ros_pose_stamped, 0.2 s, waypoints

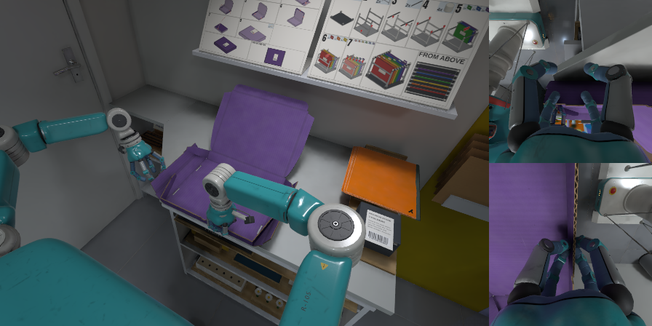R 442 -6 25, 3 1 -100, -71 70 -1, 1, tips 0 -6 122, 9 0 123, 0 8 123, -8 0 123. L 496 311 53, -1 -43 -90, 70 64 -32, 57, tips 0 35 123, 34 0 123, 0 -35 123, -35 0 123. Base. Camera 78 -230 678, 68 31 -67, 46 -89 6
right_pose: {position: {x: 0.4420, y: -0.0061, z: 0.0253}, orientation: {x: -0.386, y: 0.922, z: -0.002, w: 0.014}}
right_gripper: {position: 0.0011}
right_thumb: {thumb_x: 0.0000, thumb_y: -0.0063, thumb_z: 0.1216}
right_index: {index_x: 0.0086, index_y: 0.0000, index_z: 0.1225}
right_middle: {middle_x: 0.0000, middle_y: 0.0082, middle_z: 0.1230}
right_ring: {ring_x: -0.0082, ring_y: 0.0000, ring_z: 0.1228}
left_pose: {position: {x: 0.4965, y: 0.3107, z: 0.0527}, orientation: {x: 0.370, y: 0.902, z: -0.208, w: 0.078}}
left_gripper: {position: 0.0567}
left_thumb: {thumb_x: 0.0000, thumb_y: 0.0349, thumb_z: 0.1228}
left_index: {index_x: 0.0344, index_y: 0.0000, index_z: 0.1231}
left_middle: {middle_x: 0.0000, middle_y: -0.0352, middle_z: 0.1230}
left_ring: {ring_x: -0.0348, ring_y: 0.0000, ring_z: 0.1231}
base: {forward: 0.0000, left: 0.0000, turn_left: 0.000}

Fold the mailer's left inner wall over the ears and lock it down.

right_pose: {position: {x: 0.4438, y: -0.0076, z: 0.0175}, orientation: {x: -0.385, y: 0.922, z: 0.013, w: -0.025}}
right_gripper: {position: 0.0000}
right_thumb: {thumb_x: 0.0000, thumb_y: 0.0218, thumb_z: 0.0963}
right_index: {index_x: -0.0302, index_y: 0.0000, index_z: 0.0816}
right_middle: {middle_x: 0.0000, middle_y: -0.0319, middle_z: 0.0801}
right_ring: {ring_x: 0.0312, ring_y: 0.0000, ring_z: 0.0805}
left_pose: {position: {x: 0.4967, y: 0.2883, z: 0.0627}, orientation: {x: 0.369, y: 0.903, z: -0.207, w: 0.076}}
left_gripper: {position: 0.0572}
left_thumb: {thumb_x: 0.0000, thumb_y: 0.0350, thumb_z: 0.1228}
left_index: {index_x: 0.0345, index_y: 0.0000, index_z: 0.1231}
left_middle: {middle_x: 0.0000, middle_y: -0.0348, middle_z: 0.1229}
left_ring: {ring_x: -0.0351, ring_y: 0.0000, ring_z: 0.1230}
base: {forward: -0.0005, left: 0.0000, turn_left: 0.000}
